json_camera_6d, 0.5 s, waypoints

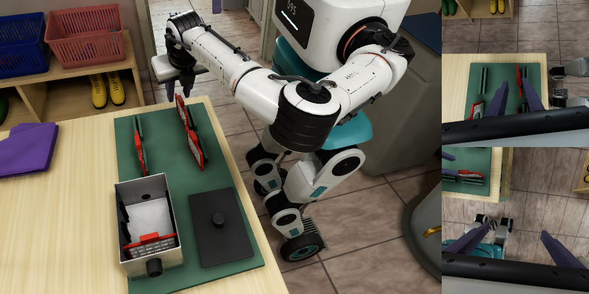R -29 -440 914, -1 66 75, -25 -73 64, 128. L -115 -143 838, -18 32 93, 91 -31 29, 35. Base. Camera 669, 1 -66 -75
{"right": {"position": [-0.029, -0.440, 0.914], "rotation": [-0.967, 0.186, -0.173, -0.254, -0.726, 0.639], "gripper": 0.128}, "left": {"position": [-0.115, -0.143, 0.838], "rotation": [-0.380, -0.895, 0.232, 0.906, -0.311, 0.287], "gripper": 0.035}, "base": [0.000, 0.000, 0.000]}

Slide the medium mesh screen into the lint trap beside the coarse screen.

{"right": {"position": [-0.029, -0.439, 0.915], "rotation": [-0.967, 0.186, -0.172, -0.254, -0.725, 0.640], "gripper": 0.128}, "left": {"position": [-0.114, -0.155, 0.856], "rotation": [-0.372, -0.899, 0.229, 0.910, -0.305, 0.281], "gripper": 0.035}, "base": [0.000, 0.000, 0.000]}
